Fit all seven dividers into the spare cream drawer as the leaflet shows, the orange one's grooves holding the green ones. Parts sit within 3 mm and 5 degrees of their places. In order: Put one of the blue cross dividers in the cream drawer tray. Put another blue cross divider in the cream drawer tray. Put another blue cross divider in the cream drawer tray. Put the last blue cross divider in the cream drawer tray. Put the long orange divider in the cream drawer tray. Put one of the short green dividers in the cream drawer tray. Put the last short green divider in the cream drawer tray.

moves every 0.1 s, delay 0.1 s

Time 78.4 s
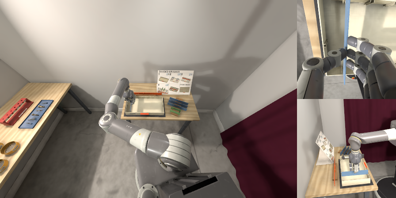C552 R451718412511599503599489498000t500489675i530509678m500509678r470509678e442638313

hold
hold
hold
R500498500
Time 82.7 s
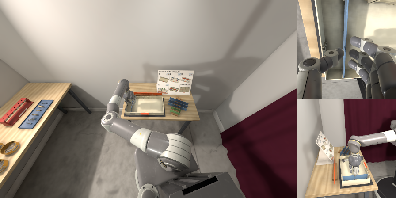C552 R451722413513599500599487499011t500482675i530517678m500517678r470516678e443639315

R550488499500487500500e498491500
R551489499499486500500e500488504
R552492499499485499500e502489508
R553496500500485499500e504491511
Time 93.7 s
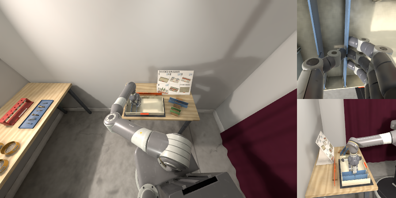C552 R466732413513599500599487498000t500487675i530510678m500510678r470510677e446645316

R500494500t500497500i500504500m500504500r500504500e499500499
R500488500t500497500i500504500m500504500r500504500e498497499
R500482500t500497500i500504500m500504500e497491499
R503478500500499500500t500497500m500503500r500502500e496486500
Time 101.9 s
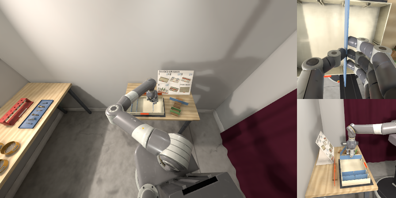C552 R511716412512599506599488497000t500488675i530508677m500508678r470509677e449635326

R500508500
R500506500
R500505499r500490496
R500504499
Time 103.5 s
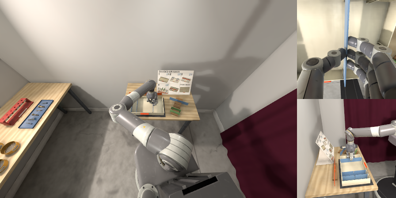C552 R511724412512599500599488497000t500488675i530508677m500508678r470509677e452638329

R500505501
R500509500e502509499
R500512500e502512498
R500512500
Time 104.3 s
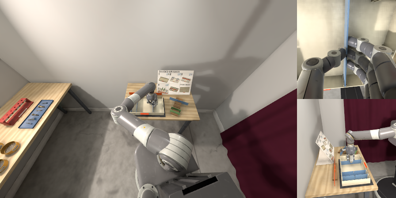C552 R511731412512599500599488497000t500488675i530508677m500508678r470509677e453643329

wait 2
Rt500514494i500493497m500492497r500492497
R500500500t500505498i500498499m500497499r500497499
R500499500t500499500i500501500m500501500r500501500
R500498500t500498500i500502500m500502500r500502500
R500493500t500497500i500503500m500503500r500503500
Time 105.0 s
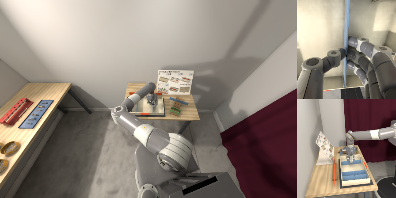C552 R511731412512599500599488497000t500487675i530509678m500509678r470510678e453643329

R500488500t500496500i500504500m500504500r500504500
R501482500
R503478501500499500500t500498500i500504500m500504500r500503500
R513478504500492500500t500498500i500503500m500503500r500502500e502487507
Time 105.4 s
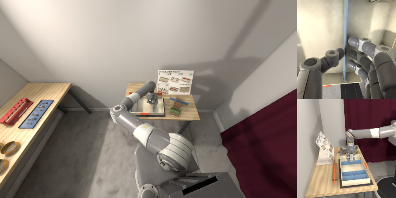C552 R511726412512599500599488497006t500483675i530513678m500513678r470514678e452640329

R526481506499486500500r500502500e508487514
R533486508499483500500i500502500e512487518
R535489509500483500500m500501500
R536493509500483500500
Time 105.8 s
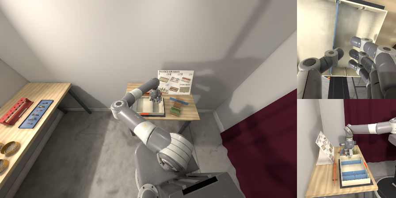C552 R521718415512599502598488515011t500482675i530516678m500516678r470516678e455634334

R536496508500482500500
R536499509500482499500e519495519
R536500509500483499500e521498519
R536501509501483500500e523495520
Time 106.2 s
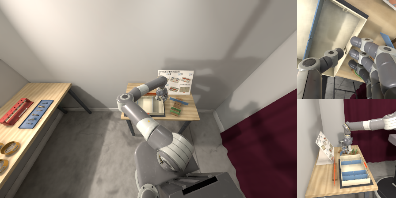C552 R537716419511599505590488542012t500482675i530517678m500516678r470516678e463629344

R536502509501483500500e525495520
R537503509500483499500e525497518
R536502509500483500500e529496519
R536502509501483500500e530497518
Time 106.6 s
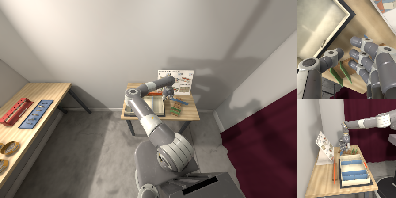C552 R553717423510599508576488564012t500482675i530517678m500517678r470516678e475626353

R536502509501483500500
R536503508500483499500
R535502509501483499500
R531501508501485500500e530499512
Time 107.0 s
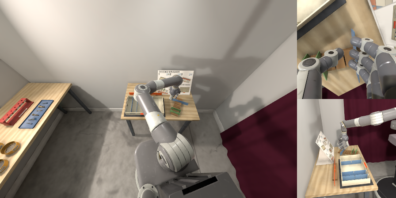C552 R569718427507599510556488582012t500482675i530517678m500517678r470516678e489625361

R524501506500489500500
R513501503500494500500
R503500501501498500500
hold
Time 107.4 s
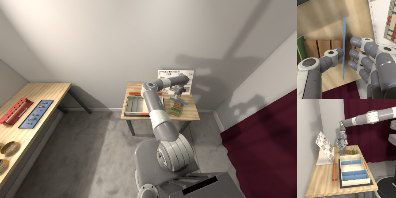C552 R579719430505599511541488590012t500482675i530517678m500517678r470516678e500624365

hold
R509506496
R518513492
R519517491
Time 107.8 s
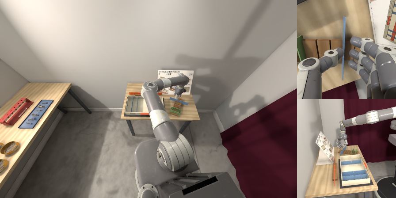C552 R581720429505599512541487590012t500482675i530517678m500517678r470516678e501624365

R515518493
R510517495
R505515498e505512500
R502512499500500499500
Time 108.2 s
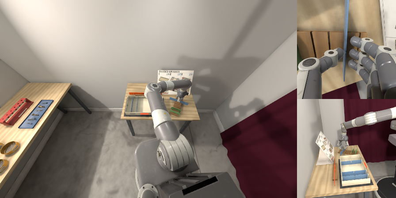C552 R588727426505599512541487590012t500482675i530517678m500517678r470516678e506628366

R500509499
R499505500
hold
hold
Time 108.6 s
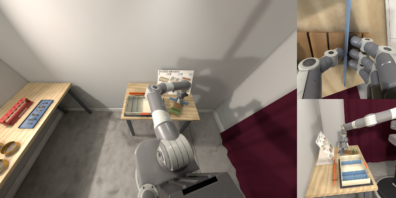C552 R588732426506599512541487590012t500482675i530517678m500517678r470516678e507631366

hold
R500499500t500503500i500496500m500496500r500496500
Rt500504500m500495500
Ri500496500m500495500r500496500
Rt500504501i500495500m500495500r500495500
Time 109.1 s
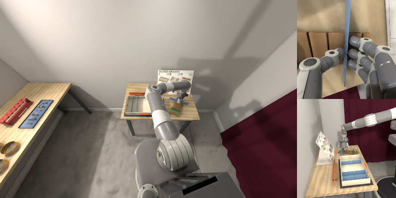C552 R588732426506599512541487590006t500484675i530514678m500513678r470513678e506631366

Rt500504501m500495500
Rt500504500i500495500m500495500r500495500
Rt500501500i500500499m500499500r500499500
Rt500508496i500497498m500496498r500497498
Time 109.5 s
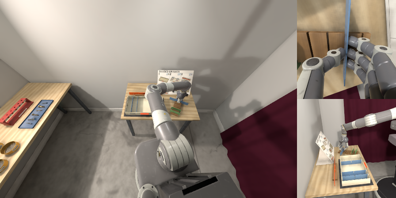C552 R588731426506599512541487590000t500486676i530510678m500509679r470510678e506631366

Rt500516492i500493497m500492496r500493496
Rt500521489i500490496m500489494r500490495
Rt500519490r500491496
Ri500490496m500489495
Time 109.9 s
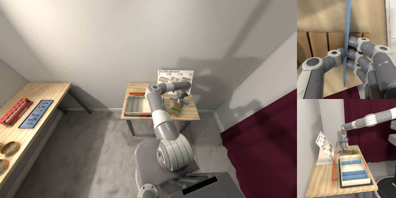C552 R588732426506599512541487590000t500488675i530509677m500509678r470509677e506631366

R500498500
R500488500t500519491
R499476500
R493466499500503500500e490482500
R486463497500507501500e481482496
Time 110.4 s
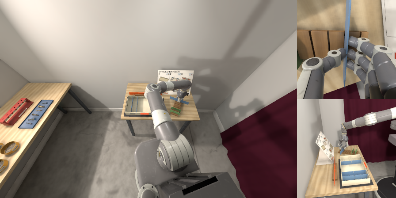C552 R588726426506599512541487590000t500488675i530509677m500509678r470509677e505628366

R477471495500512501500
R471481493500516501500
R468490493500518501500
R466494492500518501500e467503486
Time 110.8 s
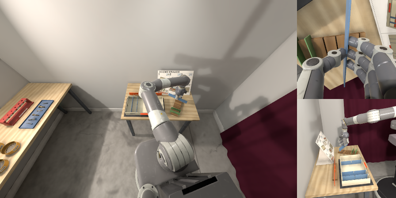C552 R579714424507599512556487582000t500488675i530509677m500509678r470509677e494622363

R465496492500518501500e468505485
R465498492500518501500e470507484
R466499492500518501500
R466501492500518501500
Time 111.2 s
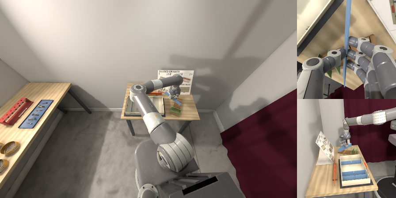C552 R564711420509599510577487562000t500488675i530509677m500509678r470509677e480623356

R465502492500518501500
R465503492500518500500e473510479
R466504492501518500500e476514479
R466504493501518501500e478512479
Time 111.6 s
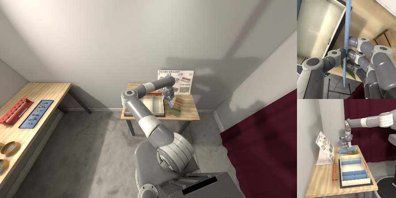C552 R548712416511599508592487538000t500488675i530509677m500509678r470509677e467626347

R466505492501518501500
R466506492500518501500
R469504493500516500500
R475503495501513500500e487511483
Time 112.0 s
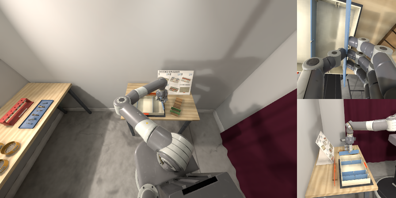C552 R533715413512599507599487511000t500488675i530509677m500509678r470509677e457631337

R486502497501508501500e493508490
Re499500499
hold
hold
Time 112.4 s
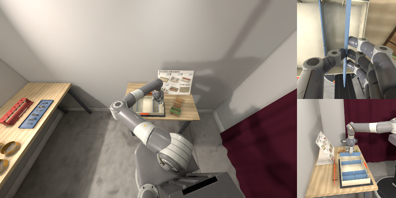C552 R526715411513599506599487497000t500488675i530509677m500509678r470509677e454634333

R500504500499499500500
R500509500
R501510500
R500508500
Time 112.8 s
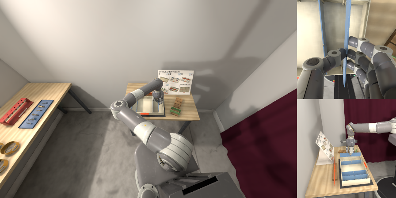C552 R526717411513599505599488499000t500488675i530509677m500509678r470509677e454634333

R500506499
R500505499
R500504499
R500503499
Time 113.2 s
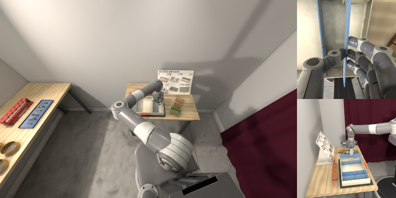C552 R526720411512599505599488499000t500488675i530509677m500509678r470509677e455636333

R500503499499500500500
R500503500498500500500
R500504501497500501500
R500504501
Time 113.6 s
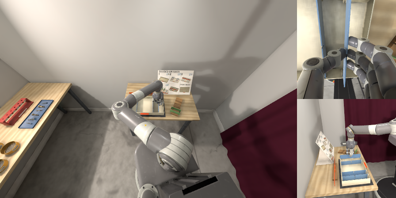C552 R526722411512599504599488499000t500488675i530509677m500509678r470509677e455636333

R501505501498500500500
R500505501497500500500
R500503501498500500500
hold
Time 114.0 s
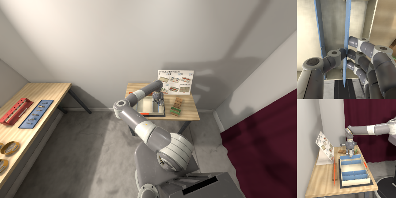C552 R526724412512599500599488499000t500488675i530509677m500509678r470509677e457637336

hold
hold
R500506500
R500511500e502510499
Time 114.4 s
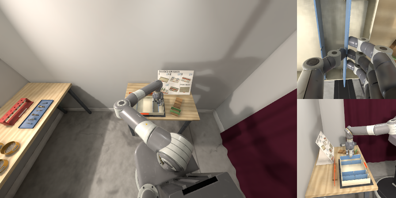C552 R526724412512599499599488499000t500488675i530509677m500509678r470509677e457637336

R500512500e502513498
R500511500e502509499
R500510500
R500507501
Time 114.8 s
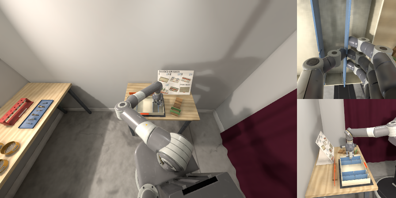C552 R526729412512599499599488499000t500488675i530509677m500509678r470509677e458641336

R500505500
R500504500
hold
hold
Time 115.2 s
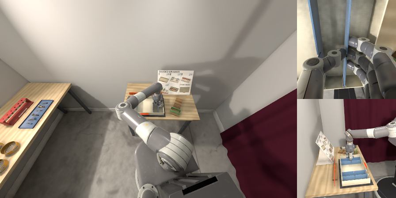C552 R526732412512599500599488499000t500489675i530509677m500509678r470509677e459642336

R500501500t500514493i500493497m500492497r500493498
R500500500t500505498i500497499m500497499r500498499
Rt500499500i500501500m500501500r500501500
R501498500t500498500i500502500m500502500r500502500
R500494500t500497500i500503500m500503500r500503500
R500489500t500496500i500504500m500504500r500504500
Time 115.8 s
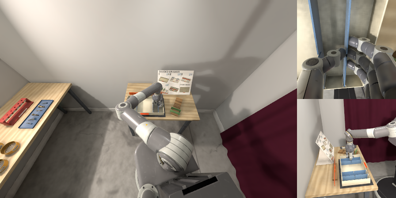C552 R526731412512599499599488499001t500487676i530511678m500510678r470511678e459642336

R500482500
R499478501500499500500i500503500m500504500r500503500
R494480506500492500500t500498500i500502500r500502500e497489500
R489484512500485500500i500502500r500502500
